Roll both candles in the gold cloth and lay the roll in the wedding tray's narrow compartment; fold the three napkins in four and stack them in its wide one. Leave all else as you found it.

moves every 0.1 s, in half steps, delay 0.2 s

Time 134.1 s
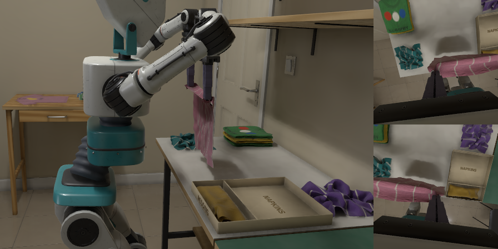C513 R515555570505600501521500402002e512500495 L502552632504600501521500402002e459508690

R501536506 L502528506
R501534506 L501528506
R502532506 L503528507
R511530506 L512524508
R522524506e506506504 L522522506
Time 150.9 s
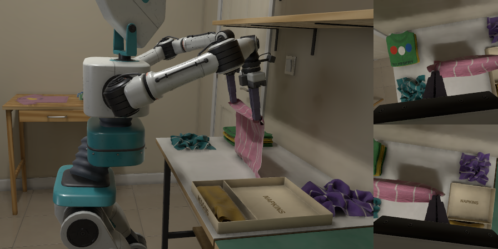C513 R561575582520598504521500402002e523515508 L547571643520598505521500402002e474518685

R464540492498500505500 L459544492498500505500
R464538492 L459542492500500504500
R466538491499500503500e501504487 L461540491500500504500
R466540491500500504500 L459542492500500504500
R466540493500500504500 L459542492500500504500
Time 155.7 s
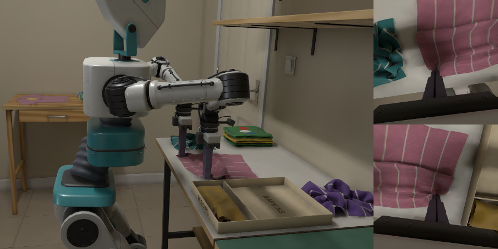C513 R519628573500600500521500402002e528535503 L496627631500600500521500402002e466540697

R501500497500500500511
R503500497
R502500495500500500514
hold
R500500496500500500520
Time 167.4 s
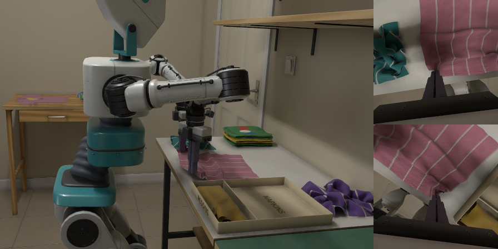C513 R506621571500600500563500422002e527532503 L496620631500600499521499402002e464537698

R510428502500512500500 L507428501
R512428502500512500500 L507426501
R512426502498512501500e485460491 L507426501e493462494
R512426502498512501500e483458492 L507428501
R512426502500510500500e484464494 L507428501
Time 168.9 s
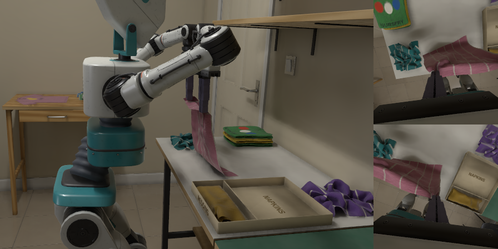C513 R513562572503600500546499411002e516505497 L502562632503600500521500402002e460512692

R506434499501500497500e481472506 L504436500501500497500e492464482
R504460500 L503460501e488470488
hold
hold
hold
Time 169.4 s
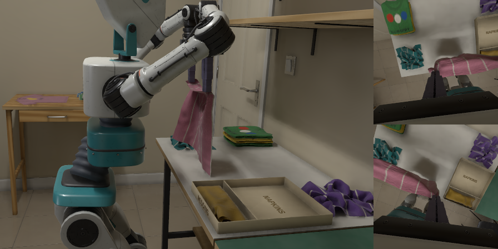C513 R515547571505600501546499411002e513500498 L503547632505600501521500402002e458506689

R500500500
hold
hold
hold
hold
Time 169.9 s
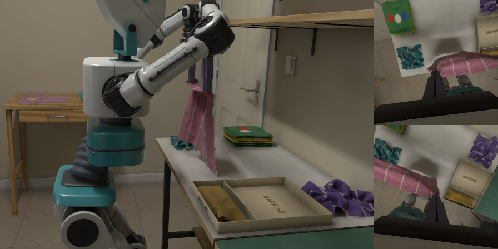C513 R515548572505600501546499411002e513500498 L503547632505600501521500402002e459506689

hold
hold
hold
hold
hold
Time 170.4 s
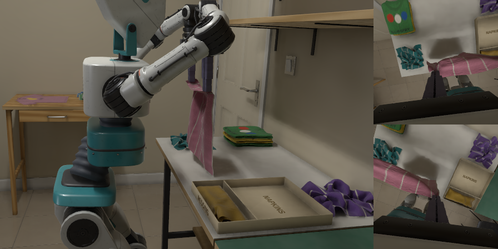C513 R515548572505600501546499411002e513500498 L503547632504600501521500402002e459506689

hold
hold
hold
hold
hold
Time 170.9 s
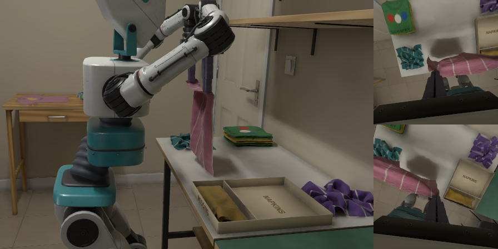C513 R515548572505600501546499411002e513500498 L503547632504600501521500402002e459506689

hold
hold
hold
hold
hold
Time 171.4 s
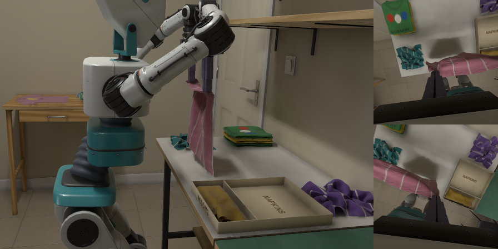C513 R515548572505600501546499411002e513500498 L503547632504600501521500402002e459506689

hold
hold
hold
hold
hold
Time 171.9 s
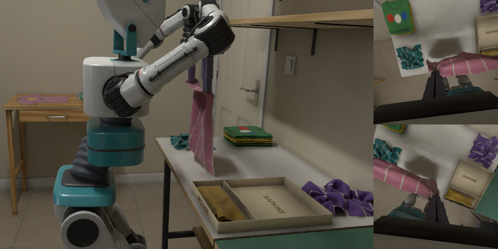C513 R515548572505600501546499411002e513500498 L503547632504600501521500402002e459506689

hold
hold
hold
hold
hold
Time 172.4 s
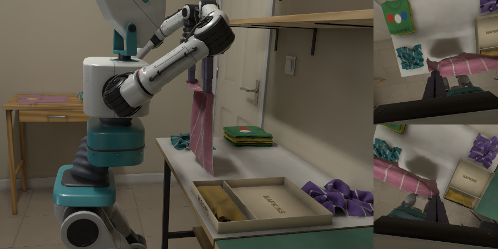C513 R515548572505600501546499411002e513500498 L503547632504600501521500402002e459506689

hold
hold
hold
hold
hold
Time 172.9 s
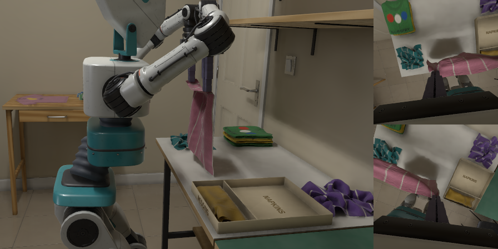C513 R515548572505600501546499411002e513500498 L503547632504600501521500402002e459506689

hold
R499492498 L498510496
R499484498499502498500 L497520493502498499500
R501480497 L496524491
R500482496 L496522491
R500496496 L498522494499500498500
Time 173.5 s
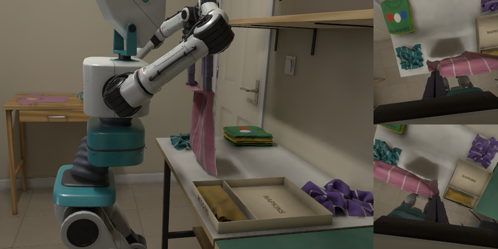C513 R515545571505600501545498411002e512499498 L503550631505600501522500402002e459506689

R499512498 L500522496
R500520500 L501522497
R501520497 L501522497
R501518497 L499522498
R504518498 L502522499
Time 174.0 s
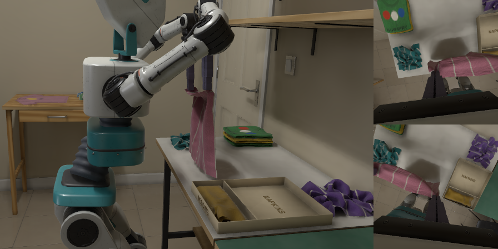C513 R515547570505600501545498411002e512500498 L502557630506600501522500402002e460509690

R513522501 L513524501
R523524503 L524524505
R528524505 L529524507
R527524508 L528524505
R527524508 L528524505
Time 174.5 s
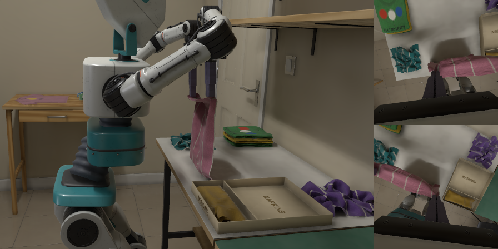C513 R519553571505600501545498411002e515504497 L507563630505600501522500402002e462512691

R529524507e505510502 L529524507
R533528505e505510502 L532528508e509508496
R534532507 L534532507
R534534509 L535532506
R536534508 L536532508
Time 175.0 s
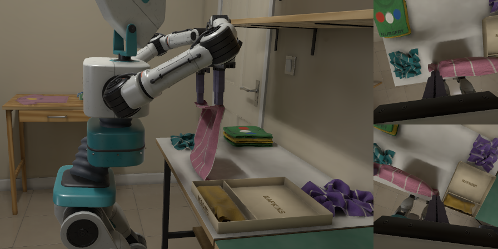C513 R527560573505600501545498411002e517506498 L514570632505600501522500402002e465514690

R535534506 L534532509
R535532506 L534532507
R536532508 L535534506
R534534509 L536534508
R534534509 L536532508
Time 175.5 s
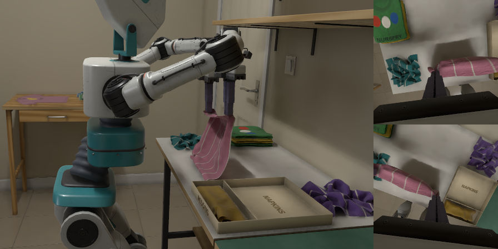C513 R537570575505600501545498411002e521513501 L525580634505600501522500402002e470519688

R535534506 L535532506
R535534506 L536532508
R536534508 L534534507e516510491
R534532509 L534532507
R534532507 L534530507
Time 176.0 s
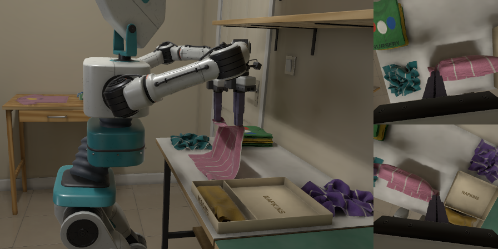C513 R546578577505600501545498411002e523517504 L533588636505600501522500402002e474523687

R534532507 L534530507
R534532507 L534530507
R534532507 L534528507
R534532507 L534530507
R534532507 L534530507
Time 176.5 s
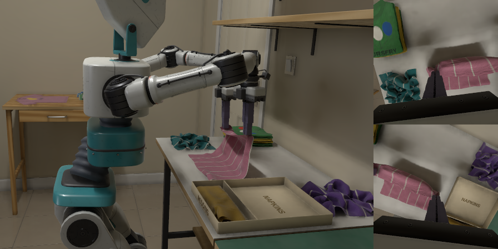C513 R555587579505600501545498411002e526523508 L542596638505600501522500402002e479527684

R534532507 L534530507
R534532507 L534530507
R532532508 L534530507
R533532505 L534530507e518514481
R531530506 L531528506e519508479
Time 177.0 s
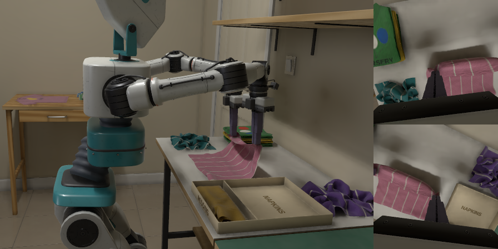C513 R565596581505600501545498411002e527528513 L552605640505600501522500402002e484532680

R519520505 L519518505e509506490
hold
R500498500
hold
hold
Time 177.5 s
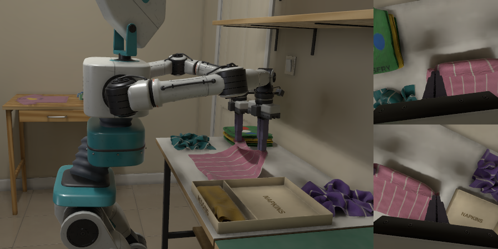C513 R570601582505600501545498411002e528532516 L557609641506600501522500402002e487534676

hold
hold
R486498497499498507500 L488494497499500507500
R471496493497498514500 L473488494497500514500
R464494492496500517500 L468484492496502517500
R464494492496500517500e499496503 L466486493497502519500
